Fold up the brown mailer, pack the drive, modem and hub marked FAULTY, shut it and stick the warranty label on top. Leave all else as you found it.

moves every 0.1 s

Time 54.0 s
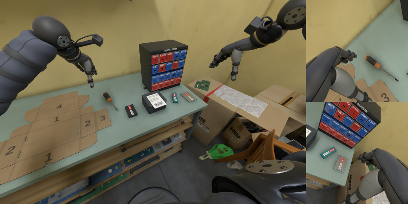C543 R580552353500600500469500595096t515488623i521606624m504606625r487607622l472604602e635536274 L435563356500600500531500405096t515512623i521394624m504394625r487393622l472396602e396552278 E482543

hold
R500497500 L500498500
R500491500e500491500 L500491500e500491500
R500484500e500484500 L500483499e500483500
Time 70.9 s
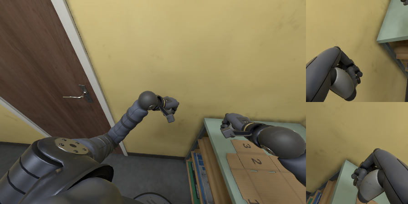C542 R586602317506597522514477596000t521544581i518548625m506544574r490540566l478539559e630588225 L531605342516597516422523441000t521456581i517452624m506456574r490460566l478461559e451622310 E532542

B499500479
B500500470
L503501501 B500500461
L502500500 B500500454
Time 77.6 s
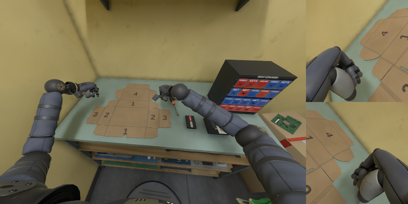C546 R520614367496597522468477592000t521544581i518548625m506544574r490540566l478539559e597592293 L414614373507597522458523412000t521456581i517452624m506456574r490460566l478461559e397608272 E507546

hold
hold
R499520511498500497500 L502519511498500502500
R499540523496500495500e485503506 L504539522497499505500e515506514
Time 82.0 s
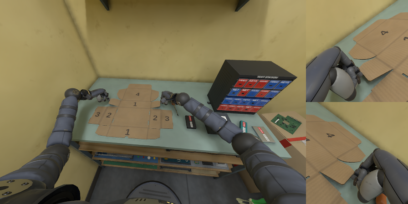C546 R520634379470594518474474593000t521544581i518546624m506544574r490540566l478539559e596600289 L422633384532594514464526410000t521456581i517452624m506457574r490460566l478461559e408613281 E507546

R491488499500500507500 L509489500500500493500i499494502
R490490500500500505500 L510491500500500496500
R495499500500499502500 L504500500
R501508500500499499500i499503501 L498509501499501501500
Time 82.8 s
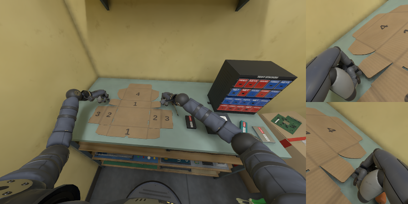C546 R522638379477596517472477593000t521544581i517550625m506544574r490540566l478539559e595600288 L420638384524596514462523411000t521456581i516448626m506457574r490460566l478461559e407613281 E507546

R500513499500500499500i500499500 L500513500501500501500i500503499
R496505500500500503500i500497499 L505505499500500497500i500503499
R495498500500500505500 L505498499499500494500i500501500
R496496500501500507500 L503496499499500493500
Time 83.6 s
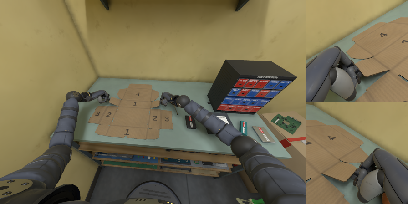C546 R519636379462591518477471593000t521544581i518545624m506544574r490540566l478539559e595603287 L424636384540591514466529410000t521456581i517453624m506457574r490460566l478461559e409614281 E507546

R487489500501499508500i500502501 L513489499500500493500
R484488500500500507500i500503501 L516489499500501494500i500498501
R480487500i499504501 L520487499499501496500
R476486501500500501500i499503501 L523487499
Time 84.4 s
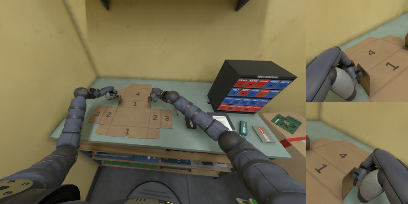C546 R501627380455587519479469593000t521544581i517549625m506544574r490540566l478539559e584602292 L442627383546588513468530410000t521456581i518452625m506457574r490460566l478461559e414617281 E507546

R471510501 L529509498
R474515501 L526515498
R479518501 L521518499i499500500
R484519501 L516519499
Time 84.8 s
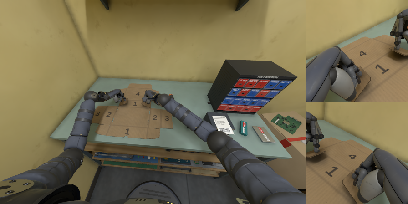C546 R489633381455587519478469593000t521544581i517549625m506544574r490540566l478539559e574605293 L453634383547588513468530410000t521456581i517451625m506457574r490460566l478461559e419620280 E507546

R491517500 L510517499i500501500
R494513500i500499500 L506513499
R498507500 L503507500
hold
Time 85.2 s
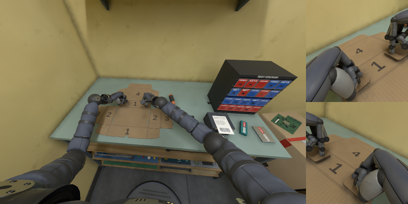C546 R487638381455587519478469593000t521544581i517549625m506544574r490540566l478539559e570606292 L456638383547587513468531410000t521456581i517452625m506457574r490460566l478461559e421622278 E507546

Ri500499500
hold
hold
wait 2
R501501501
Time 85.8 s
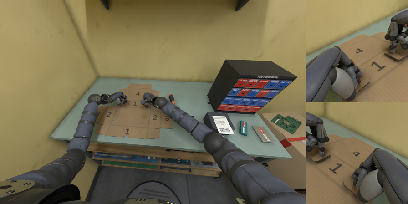C546 R487638381455587519479469593000t521544581i517547624m506544574r490540566l478539559e570606292 L456638383547587513468531410000t521456581i517452625m506457574r490460566l478461559e421622278 E507546

hold
hold
R500500500
Ri500502501 Li500501500
R504488500 L497489500
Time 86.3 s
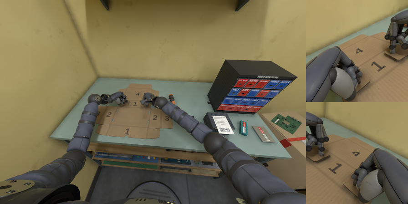C546 R487638381455587519479469593000t521544581i517548624m506544574r490540566l478539559e570606292 L456638382547588513468530410000t521456581i517452625m506457574r490460566l478461559e421622278 E507546

R510468499 L490468501e494493506
R516456491500500497500 L483455494501500503500
R520459477499500492500e529487503 L477459479501500508500
R521471464499500488500i500499500 L475471466501500512500
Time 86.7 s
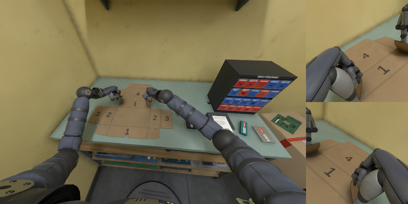C546 R494622374462591519477471593000t521544581i517549625m506544574r490540566l478539559e579602293 L447622377539591514466529411000t521456581i517453624m506457574r490460566l478461559e415619278 E507546

R521484457499500487500 L474484460501500512500
R521496454499500488500 L473496458500500511500
R521505452499499489500 L473505456500500511500
R521510451498499489500e525504485 L474509454500500510500
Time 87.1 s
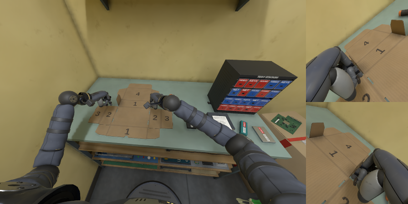C546 R503620357476595518473475593000t521544581i518547624m506544574r490540566l478539559e590603289 L437621361525596515462524411000t521456581i517453624m506457574r490460566l478461559e404618264 E507546

R521511450498500489500e523503485 L474510453500501510500e484501453
R520512451499500489500e520504485 L474511455500501510500
R520514453499500489500e518505484 L474514457500500511500
R522521457498500489500 L473520461500500512500
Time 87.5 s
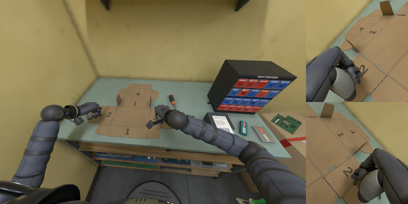C546 R514626335493598517469481593000t521544581i518547624m506544574r490540566l478539559e599605282 L424626340508598516458518411000t521456581i517453624m506457574r490460566l478461559e398618244 E507546

R524530463498500487500 L472529467500500513500
R519532474498500489500 L478531477500500510500
R509525488499499494500 L489525490500500505500
R502516498 L497516499
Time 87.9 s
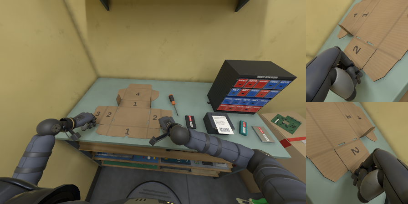C546 R521637326505599516466487593000t521544581i518547624m506544574r490540566l478539559e604608276 L416638332497599517457514411000t521456581i517453624m506457574r490460566l478461559e399618229 E507546

hold
hold
hold
hold
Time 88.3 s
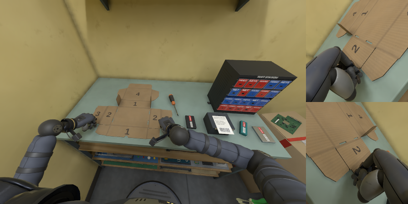C546 R521638326505599516466487593000t521544581i518547624m506544574r490540566l478539559e604608275 L416639332497599516457513411000t521456581i517453624m506457574r490460566l478461559e400618229 E507546

R500500500 L500500500
L500500500
L500499500
hold
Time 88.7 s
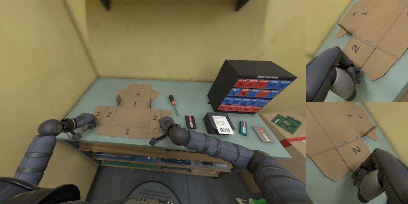C546 R520638326505599516466487593000t521544581i518547624m506544574r490540566l478539559e604608275 L416638332497599516457513411000t521456581i517453624m506457574r490460566l478461559e400618228 E507546

hold
hold
R497503498500502500500 L500503502500501500500
R494505496500503500500 L500505504500503500500
R494506497 L501505503
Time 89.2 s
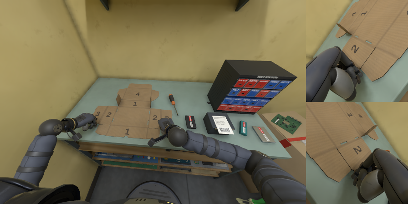C546 R520639325505599516468487594000t521544581i518547624m506544574r490540566l478539559e602610275 L416639332497599516456513411000t521456581i517453624m506457574r490460566l478461559e399618229 E507546

R496505499 L502505501
R496503500 L505503500
R495500500500500501500 L506500499
R497499500500500504500 L503499500500500496500
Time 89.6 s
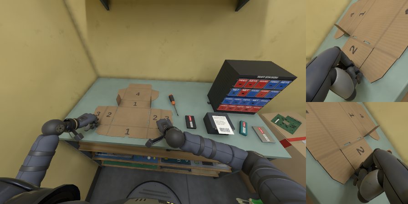C546 R518641325505599516469487594000t521544581i518547624m506544574r490540566l478539559e600611275 L417641333497599516454513412000t521456581i517454624m506457574r490460566l478461559e400618229 E507546

R499498500501500508500e510499494 L501498500499500492500i500498501
R500496500501500511500i499503501 L500496500499500489500
R500494499501499512500 L501495499499500488500i499497501
R499493499501499512500i499504501 L501494499499500488500i499496501
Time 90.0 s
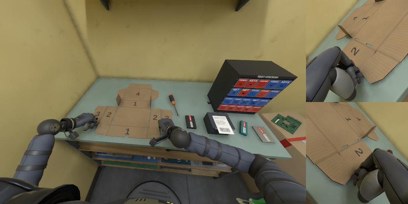C546 R518639325492598516471482594000t521544581i517546624m506544574r490540566l478539559e606610271 L417639333511598515457518412000t521456581i518454624m506457574r490460566l478461559e400618230 E507546

R499492499501500512500 L501493500499500488500
R498490499501500513500i499504501 L502491500499500487500i499496501
R497489500501500513500 L503490500499501488500
R495488499501499512500 L505489499499501489500
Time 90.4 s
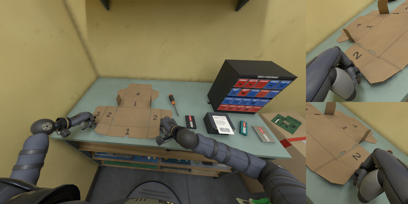C546 R517635325476595518475476594000t521544581i518545624m506544574r490540566l478539559e611610266 L418635333527595514460524412000t521456580i518455624m506457574r490460566l478461559e400619231 E507546

R494488499501499510500 L506489499499500490500
R492488500501500507500i499505502 L508489499499500492500i499495502
R491490500501500504500 L509491499i499494502
R496498500i499506502 L504499499i499494502e504503501
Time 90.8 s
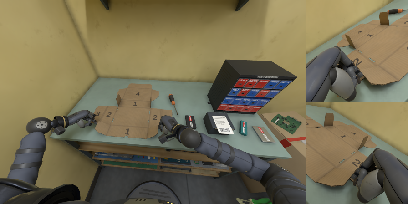C546 R515630325466592519478472593000t521544581i517546624m506544574r490540566l478539559e611610265 L420630333537592514463528411000t521456581i517454624m506457574r490460566l478461559e400619232 E507546

R502507499500499499500 L498508500500500501500i499494502
R506514499499500493500 L494514501500500506500i499494502
R508517500499500489500i499506502e499497506 L492517502500501511500
R507519500499500490500i499504501 L493520502501501510500
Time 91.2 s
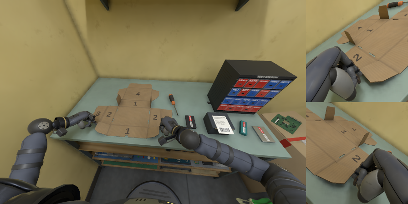C546 R517635325474595519475475594000t521544581i517550625m506544574r490540566l478539559e611610265 L417635333529595514460525412000t521456581i517449625m506457574r490460566l478461559e400619232 E507546

R506520500499500494500 L495521501501500506500
R500513499500500499500i500497499 L500514499500499501500i501503499
R496504500500500503500i500498499 L504504498500500497500i501504499
R495498501500500506500i500499500 L505498499500500494500
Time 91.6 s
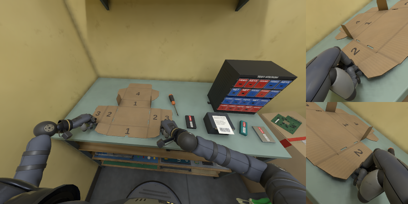C546 R518640325478596518474476594000t521544581i517548625m506544574r490540566l478539559e611611264 L417640333525596514460524412000t521456581i517450625m506457574r490460566l478461559e402620230 E507546

R497496501501500507500 L503496500499500493500
R496494500501499508500 L504493500499500492500i500501500
R495492500501499509500 L505492499499500492500i500501500
R493490500501500508500 L507491499499500492500
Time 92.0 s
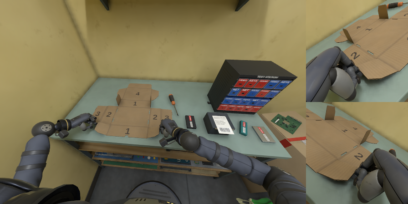C546 R516638325466592519477472593000t521544581i517546624m506544574r490540566l478539559e612611261 L419637333536592514463528411000t521456581i517452624m506457574r490460566l478461559e402621231 E507546

R490489500500500508500 L510490499499500492500
R486489500500500508500i500503501 L512489499499500493500
R484489501500500507500 L515489499499500494500i499498501
R481487501 L519486498500501496500
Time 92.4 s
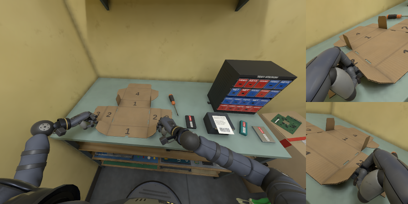C546 R511632326456588519481470593000t521544581i518547624m506544574r490540566l478539559e611613262 L423632333546588513466530411000t521456580i517454624m506457574r490460566l478461559e403621232 E507546

R477485502e482504518 L523485498
R474485503i499500500e477504520 L526487498
R472490503e473506518 L529491498
R470497502e471509514 L530496497
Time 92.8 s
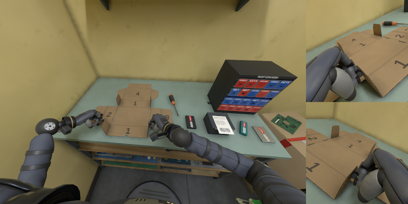C546 R502627326456588519481470593000t521544581i517549625m506544574r490540566l478539559e601615269 L433628331547588512466531411000t521456581i517452624m506457574r490460566l478461559e405622232 E507546

R469503502e470510511 L531502497
R471509502e473510507 L529509497
R474514502e476509503 L526515498i500501500
R479518501e482509498 L521518498
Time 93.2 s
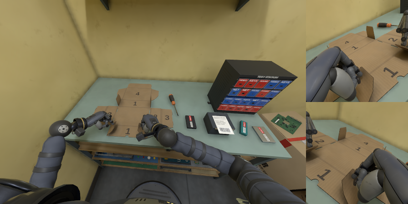C546 R490630327456588519481470593000t521544581i517548625m506544574r490540566l478539559e589619272 L445630330547587512466531411000t521456581i517452625m506457574r490460566l478461559e410625230 E507546

R485519501e487508496 L516519499i499500500
R490517500e492506495 L510517499i500499500
R494513500e495504496 L506513499
R497507500 L503507499
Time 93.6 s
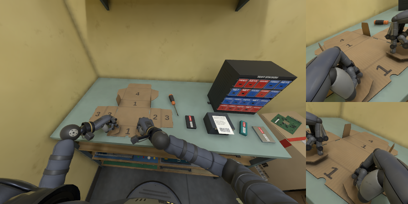C546 R483638328456588519481470593000t521544581i517548625m506544574r490540566l478539559e585622271 L452638330547587512466531411000t521456580i518454624m506457574r490460566l478461559e414627228 E507546

hold
Li499497501
hold
R502497500 L499497500
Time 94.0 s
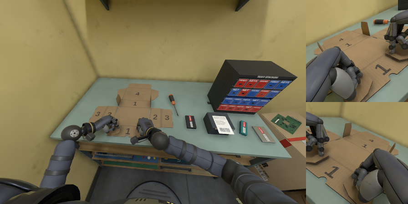C546 R483638328456588519481470593000t521544581i517548625m506544574r490540566l478539559e585622270 L452638330547587512466531411000t521456580i517453624m506457574r490460566l478461559e414627228 E507546

R507479500 L493479501i499497501
R514460502i500499500 L487460505i499497501
R519458515500500495500e510478526 L484458518500500505500i500499500
R523468529500500490500e510470533 L482468532500500510500i500501500
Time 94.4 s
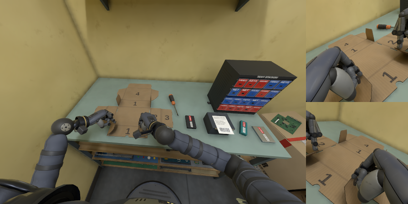C546 R487627328456588519481470593000t521544581i517548624m506544574r490540566l478539559e588617276 L448627332546588513466531411000t521456581i517451625m506457574r490460566l478461559e407625236 E507546

R529478533499500488500 L476478537501500511500
R536487528498500489500 L470487533501500511500e482485534
R543497516499500489500 L462497523501500511500
R549504509500500490500 L455504516501500511500
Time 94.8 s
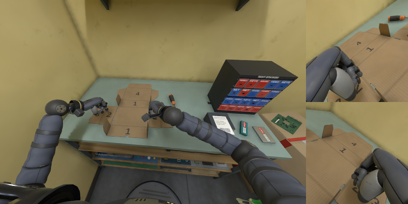C546 R504619341474595518475475594000t521544581i517548624m506544574r490540566l478539559e596606283 L434620346529595513460525412000t521456581i517452625m506457574r490460566l478461559e399618250 E507546

R551509506499500490500 L451509514501500510500
R551510507499500490500 L451510515502500510500
R550510507499500489500e532483487 L451510516502499511500
R549513506499500489500e529483487 L452512515501499511500
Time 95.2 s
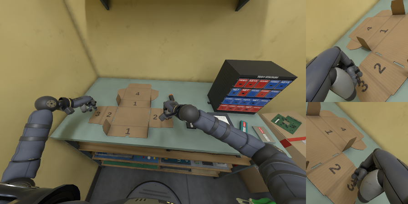C546 R526624344488598517472480594000t521544581i517548624m506544574r490540566l478539559e610600278 L412624353515598515457520412000t521456581i517452625m506457574r490460566l478461559e392612253 E507546

R542524502499500487500 L459524509501500513500
R533534499499500486500 L468535504501500514500
R518531498499500491500 L482532501501500510500
R506522500 L494522500
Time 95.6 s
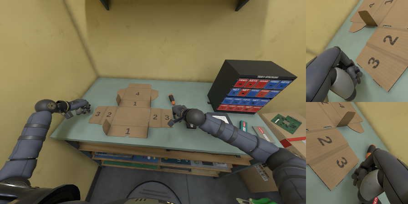C546 R541635345505599516469486594000t521544581i517548624m506544574r490540566l478539559e616598273 L397636356498599516454513412000t521456581i517452625m506457574r490460566l478461559e391610252 E507546

R500511500 L500510500
L501503500
R500500500
hold
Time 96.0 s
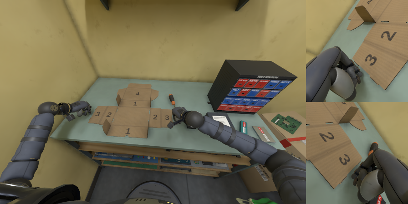C546 R541638345505599516469486594000t521544581i517548624m506544574r490540566l478539559e616599272 L397638356497599516454513412000t521456581i517452625m506457574r490460566l478461559e392611252 E507546

L501500500
R499502504500499500500 L503503499500499500500
R498504507500498500500 L505505497500498500500
R498505506 L505505498
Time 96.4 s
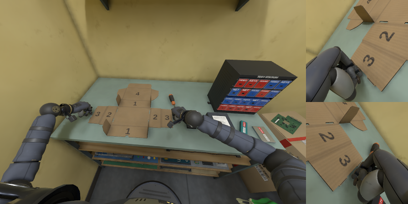C546 R540640346505599516467487594000t521544581i517548624m506544574r490540566l478539559e615600273 L399640355497599516456513411000t521456581i517452625m506457574r490460566l478461559e392612251 E507546

R497504502 L503504499
R495503500 L504502499
R494501500 L505501499500500499500
R497499500500500504500 L504499500500500496500i500501500
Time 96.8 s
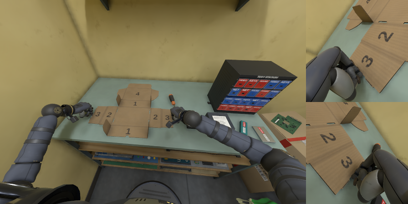C546 R539641347505599516468487594000t521544581i517547624m506544574r490540566l478539559e614600274 L400641355497599516456513411000t521456581i517453624m506457574r490460566l478461559e393613250 E507546

R498498500500499508500 L503498500499500492500
R499496499501499511500 L502496500499500489500i500498501
R498494499501500512500 L502495500499500488500
R498493498501500513500i499504501 L502494499499500488500i499496501
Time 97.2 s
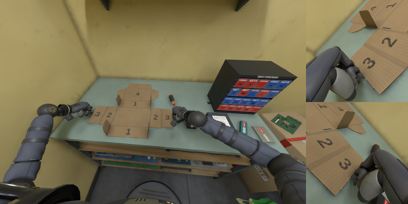C546 R540639347492598516470482594000t521544581i518545623m506544574r490540566l478539559e617600270 L400639355510598516459518411000t521456580i518455623m506457574r490460566l478461559e393613251 E507546

R497492499501499513500 L502494499499501487500i499495502
R497491499501499513500i499505502e509496491 L503493500499501487500
R495490499501499512500i499506502 L504491500500500488500i499494502
R493489499501500512500 L506490499499500489500
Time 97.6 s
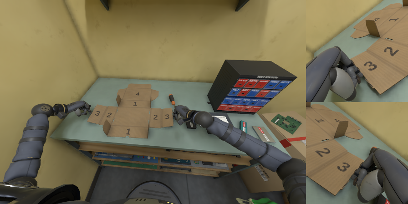C546 R539635347474595518473475593000t521544581i518545624m506544574r490540566l478539559e621599266 L400635355528595515463525411000t521456581i518455623m506457574r490460566l478461559e394613253 E507546

R491488499501500511500 L507489499499501489500
R488486500500499508500i499505502 L511488500499501492500i499494502
R486487500500499505500 L513488500499500495500i499494502
R491495499i499506502 L507496500
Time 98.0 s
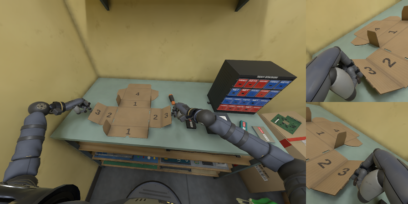C546 R536629348465592519476472593000t521544581i518545624m506544574r490540566l478539559e621599265 L403629355537592514465528411000t521456581i518454624m506457574r490460566l478461559e394613255 E507546

R500506499499500500500i499507502 L499508500500501501500i499493502
R507515499499500495500 L492516501500501506500
R509520499499499490500i499507502 L490521501500500509500i499492502
R509523499499499490500i499507502 L490523501500500509500i499495502
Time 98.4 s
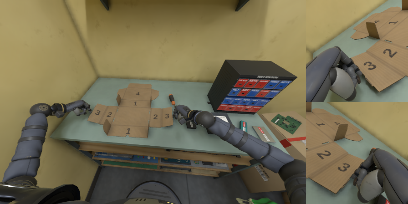C546 R540635347474595518473475593000t521544581i517549625m506544574r490540566l478539559e622599264 L400635355528595514462525411000t521456581i517449625m506457574r490460566l478461559e394613254 E507546

R508523499499500492500 L492523501501500508500i500498501
R503515500500500497500i500503501 L498514500501500503500i500502500
R496505500500500502500i500498500 L504505499500500498500i500504499
R495496500501500506500i500497499 L505497499499500495500i500504499
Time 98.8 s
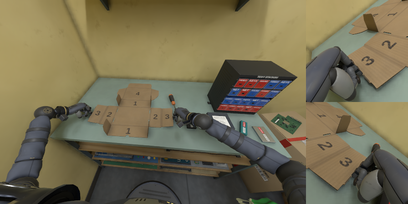C546 R540640347476595517473476593000t521544581i517549625m506544574r490540566l478539559e621601264 L399640355526595515462524411000t521456581i517450625m506457574r490460566l478461559e395614253 E507546

R496492500501500508500i500498499 L504492500499500493500
R495487500501500508500 L506486500500500492500i500501500
R492482500500500508500 L509481499500500491500
R487478500500500508500i499503501 L512478499499500492500
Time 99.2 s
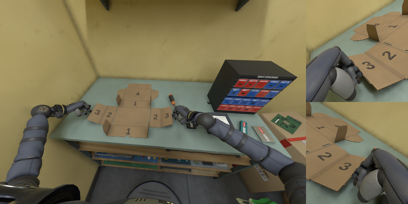C546 R537634347465592518476472593000t521544581i517547624m506544574r490540566l478539559e622600263 L402634355537592514465528411000t521456581i517453624m506457574r490460566l478461559e395614254 E507546

R482475500500500508500e497498508 L516476499499500492500
R477475501500500508500 L523475498499501492500
R472474502501499507500 L528474498500501493500i500499500e505505502
R468471502 L531471498500500496500e504503502
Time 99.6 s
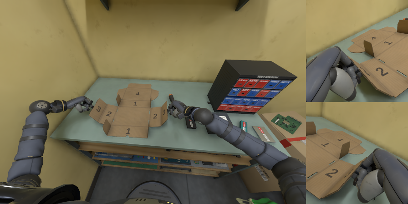C546 R527623348455588519479469593000t521544581i517549625m506544574r490540566l478539559e619600267 L412622354546588514468531411000t521456581i518454624m506457574r490460566l478461559e396614255 E507546

R466468502500500501500 L533469498e502500503
R462471502i500501500 L538473498i499497501
R457479502 L542480497i499496502
R454488503i500501500 L545488497
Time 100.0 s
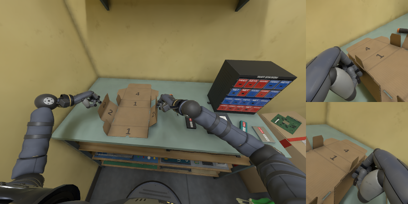C546 R510612349455587519479469593000t521544581i517549624m506544574r490540566l478539559e608602278 L429612353546588514468531410000t521456581i517451625m506457574r490460566l478461559e397615256 E507546

R457494503i500502501 L543494498
R473498502i501496499 L527497499i500499500
Ri501495498 L509499499
R500500500i501494498 Li500499500
